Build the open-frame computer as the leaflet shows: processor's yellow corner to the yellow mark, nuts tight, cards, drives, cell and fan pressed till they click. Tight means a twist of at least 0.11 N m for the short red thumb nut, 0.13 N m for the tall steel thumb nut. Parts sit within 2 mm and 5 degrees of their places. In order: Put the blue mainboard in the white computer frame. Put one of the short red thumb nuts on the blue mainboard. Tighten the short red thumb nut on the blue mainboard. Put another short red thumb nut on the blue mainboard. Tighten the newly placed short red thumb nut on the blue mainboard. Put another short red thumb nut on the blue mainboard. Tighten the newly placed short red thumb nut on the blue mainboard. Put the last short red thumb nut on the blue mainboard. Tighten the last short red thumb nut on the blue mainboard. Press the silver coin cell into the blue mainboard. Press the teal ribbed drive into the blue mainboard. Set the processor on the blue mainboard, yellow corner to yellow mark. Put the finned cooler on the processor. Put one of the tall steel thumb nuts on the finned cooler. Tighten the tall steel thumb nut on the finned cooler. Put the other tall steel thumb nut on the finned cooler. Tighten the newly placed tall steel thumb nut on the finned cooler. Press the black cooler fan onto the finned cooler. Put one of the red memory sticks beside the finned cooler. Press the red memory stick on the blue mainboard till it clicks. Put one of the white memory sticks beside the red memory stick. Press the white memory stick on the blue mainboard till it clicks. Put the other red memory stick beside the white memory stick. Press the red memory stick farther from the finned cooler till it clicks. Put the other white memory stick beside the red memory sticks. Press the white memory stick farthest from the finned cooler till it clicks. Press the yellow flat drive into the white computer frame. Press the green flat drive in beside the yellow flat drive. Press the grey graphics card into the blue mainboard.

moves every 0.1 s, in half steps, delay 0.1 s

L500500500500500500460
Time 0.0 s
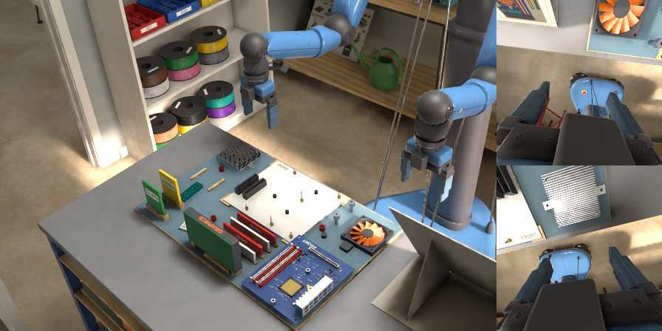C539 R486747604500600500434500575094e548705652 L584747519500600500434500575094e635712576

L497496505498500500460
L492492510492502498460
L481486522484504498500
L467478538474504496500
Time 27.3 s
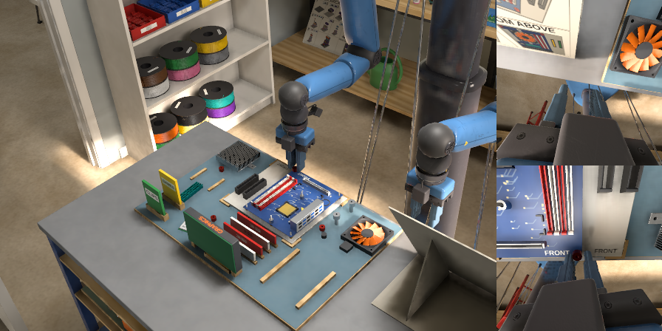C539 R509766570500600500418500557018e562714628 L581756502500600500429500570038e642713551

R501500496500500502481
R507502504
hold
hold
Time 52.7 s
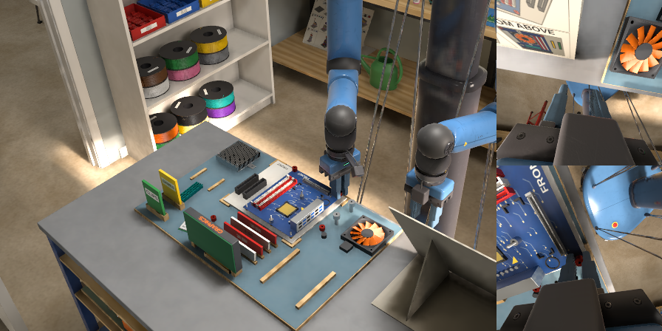C539 R536766540500600500585500553014e547716618 L581756502500600500429500570038e642713551

hold
hold
hold
hold
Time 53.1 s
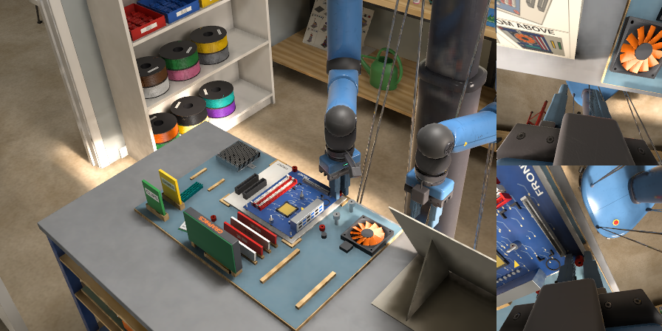C539 R536766540500600500588500547017e547716618 L581756502500600500429500570038e642713551

hold
R500496500
R498482500
R495468495503496503508
R488464479508488512500
R478468460514480520500
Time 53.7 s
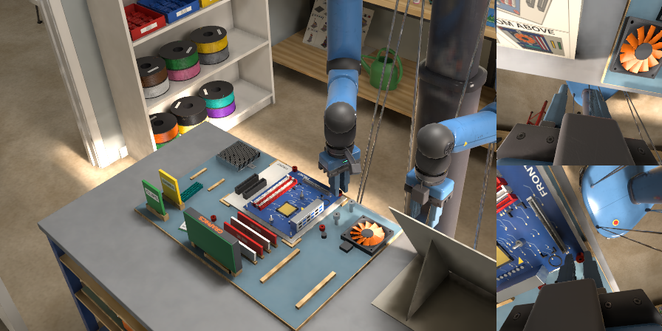C539 R535763540499600501588500547017e547717617 L581756502500600500429500570038e642713551

R468476442519476525500
R458486429521474525500
R454500422524476520500
R454512422528482514500
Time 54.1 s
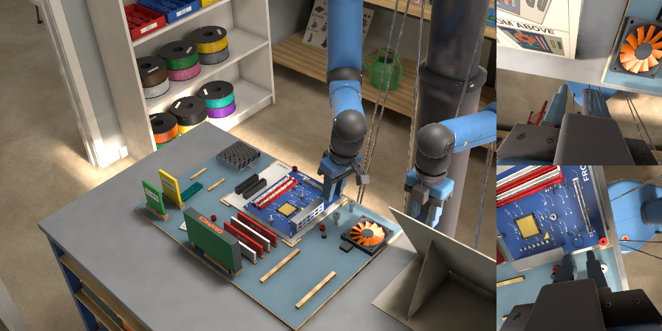C539 R528757528481597512577507563025e545716599 L581756502500600500429500570038e642713551

R468522444521490507500
R482528469514496501500
R492520490
R498506500
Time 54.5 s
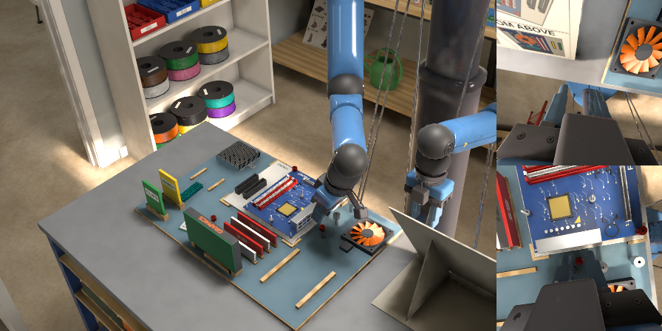C539 R521762515474593527571500570025e544711579 L581756501500600500429500570038e642713551

hold
R500500500
R500502498
R500514498
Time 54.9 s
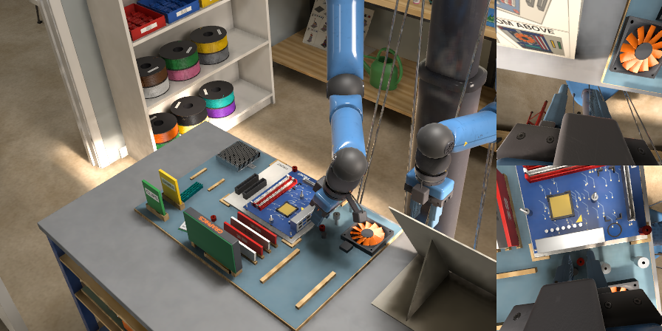C539 R521762515474593527571500570025e543711579 L581756502500600500429500570038e642713551

R500526498
R500530500
R500528500
R500516502
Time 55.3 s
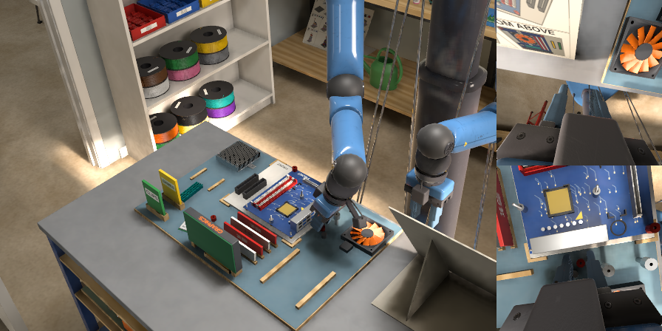C539 R521767515474593527571500570025e543711579 L581756502500600500429500570038e642713551

R500504500
hold
R500500500500500500481
hold
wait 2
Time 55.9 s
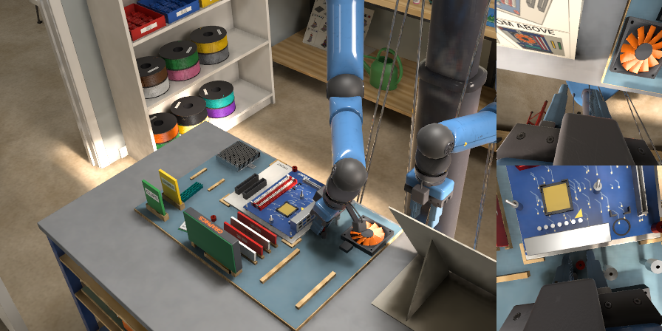C539 R521769515474593527571500570025e543711579 L581756502500600500429500570038e642713551

hold
hold
hold
hold
R500484500500498500500
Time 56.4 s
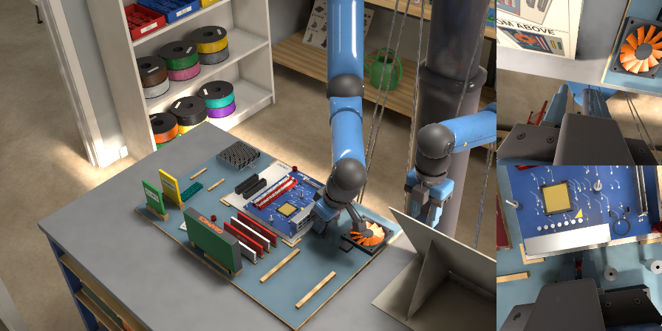C539 R521769515474593527571500570013e543711579 L581756502500600500429500570038e642713551

R498466500500492500500
R491454496499480496500
R485448493498466491500
R476462488496446489500
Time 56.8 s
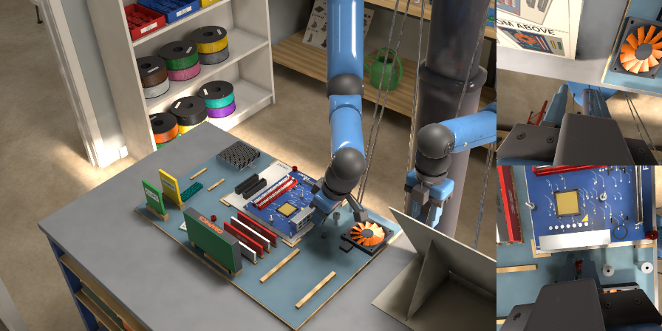C539 R519762514473594523563499578013e543711580 L581756502500600500429500570038e642713551

R470480487496432489500
R467488484496426491500
R467490484495422495500
R467492484494420499500
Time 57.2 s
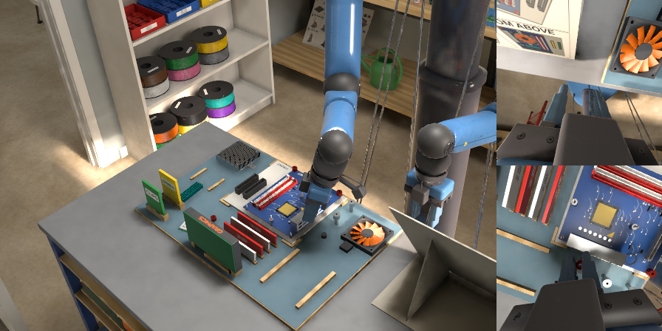C539 R513757511473596505516499599013e542713585 L581756502500600500429500570038e642713551

R467494484493420503500
R467496484494422509500
R467500484495424511500
R472506488495434511500
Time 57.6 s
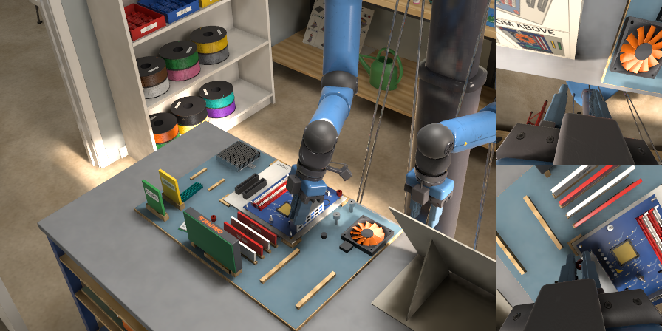C539 R505756507473595485457502590013e541714592 L581756502500600500429500570038e642713551

R478512489495448511500
R487522493498470508500
R495528497499488504500
R498520500
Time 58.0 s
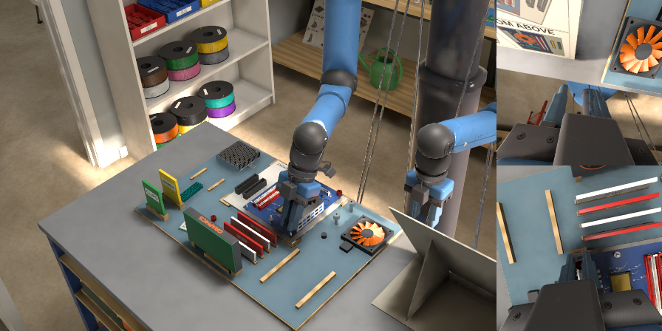C539 R501760505473593474430500572013e541715596 L581756502500600500429500570038e642713551

R500506500
R502500500500500500500
hold
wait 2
R500502500
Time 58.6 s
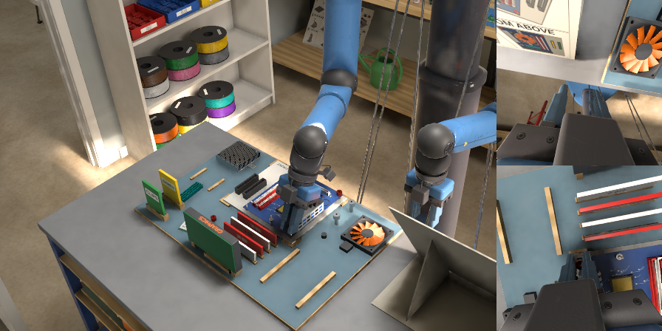C539 R501761505473593474429500571013e541715596 L581756502500600500429500570038e642713551

R500506500
R500514500
R500518502
R500512502
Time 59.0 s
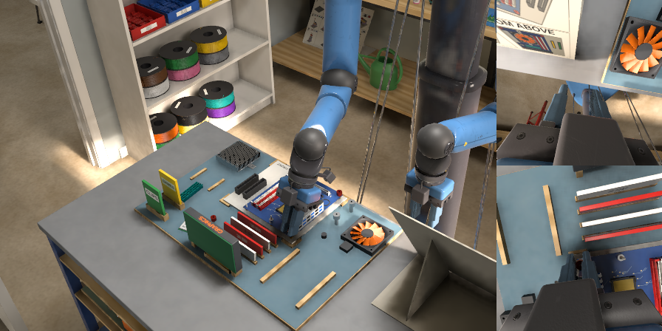C539 R501764505473593474430500571013e541715597 L581756502500600500429500570038e642713551

hold
hold
R502504500500500500510
R502504500500500500504
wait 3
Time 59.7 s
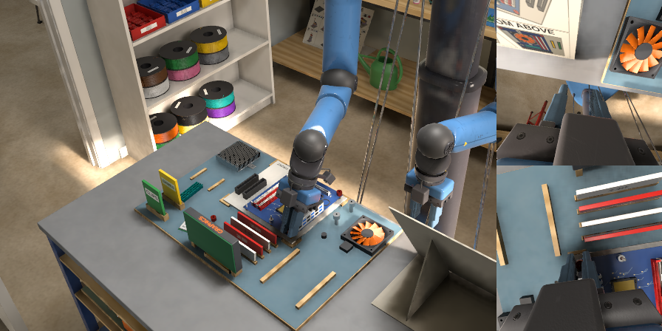C539 R501764505473593474429500571017e541715597 L581756502500600500429500570038e642713551

hold
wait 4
R502502502501500496500
R502502502506500493500
R503504505513500489500
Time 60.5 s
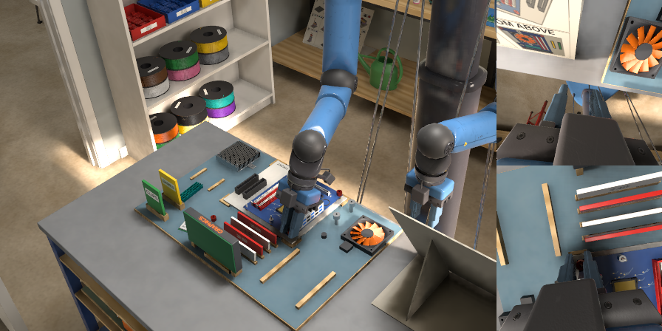C539 R501764505475593474429500571017e541715596 L581756502500600500429500570038e642713551

R505504505521500480500
R505504507526500475500
R505502507527500473500
R505500505521500478500
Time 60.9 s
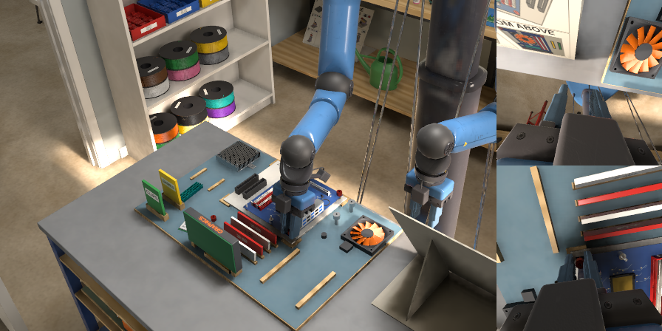C539 R502765506490599490429500571017e537713588 L581756502500600500429500570038e642713551

R502498502514500485500
R495498493508500492500
R484500478
R492500482
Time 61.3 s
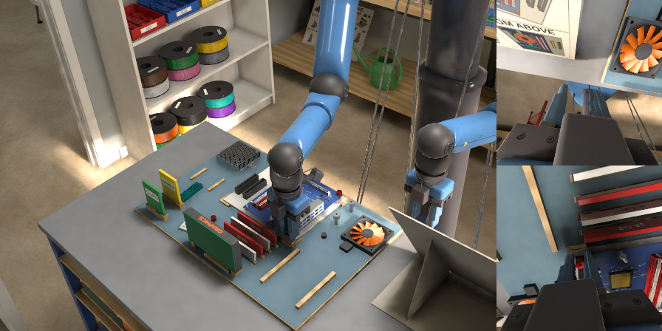C539 R502765506500600500429500571017e533710580 L581756502500600500429500570038e642713551

R516498503
R523500517
R512500519
R492498506
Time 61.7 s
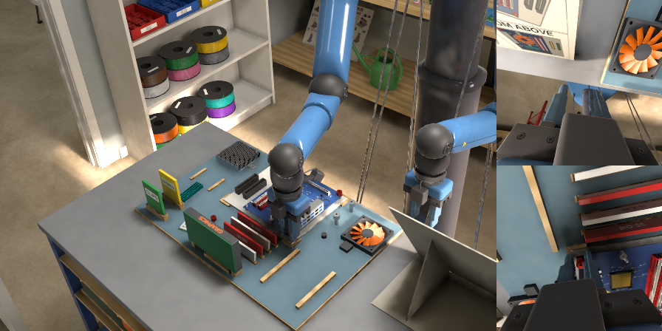C539 R502766506500600500429500571018e533710580 L580756502500600500429500570038e642713551

R472498488
R472500479
R488500481
R510500494
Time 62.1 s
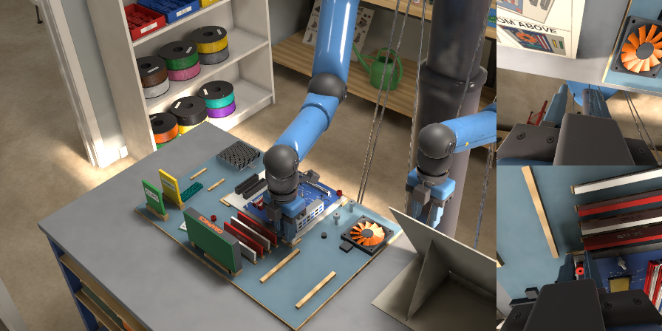C539 R499766504500600500429500571017e531709578 L581756502500600500429499570038e642713551

R530498513
R530498523
R514498520
R490498506
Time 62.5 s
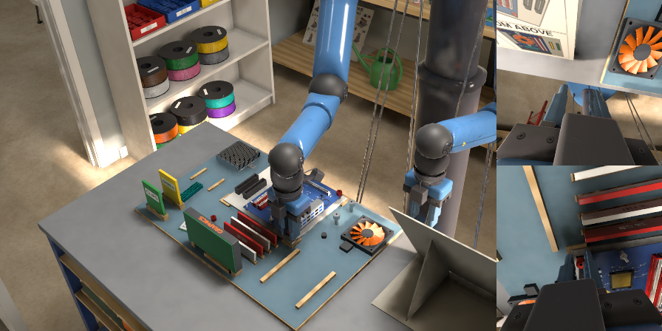C539 R503766507500600500429500571017e533710580 L581756502500600500429500570038e642713551

R472500490
R472500479
R488500481
R512500494
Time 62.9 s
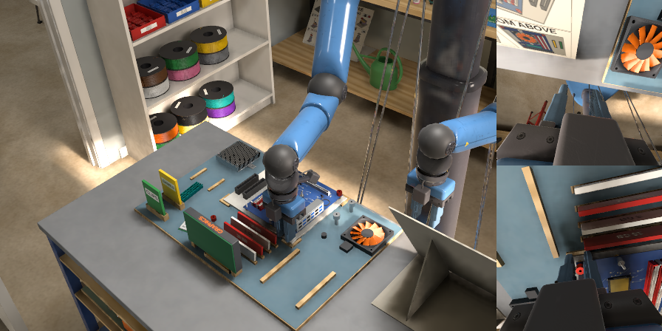C539 R499765504500600500429500571017e531709578 L581756502500600500429500570038e642713551

R532500513
R528498523
R512498519
R490498506
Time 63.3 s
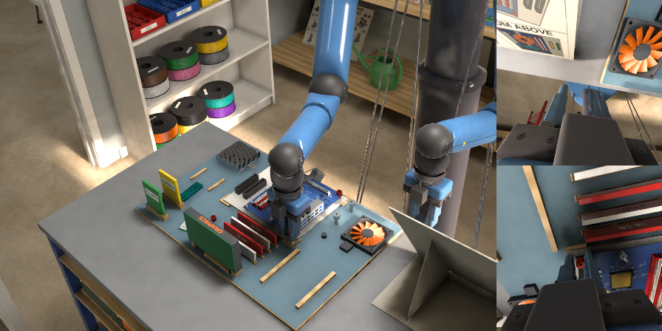C539 R503766507500600500429500571017e533710580 L581756502500600500429500570038e642713551

R472500490
R472500479
R488500481
R510500494
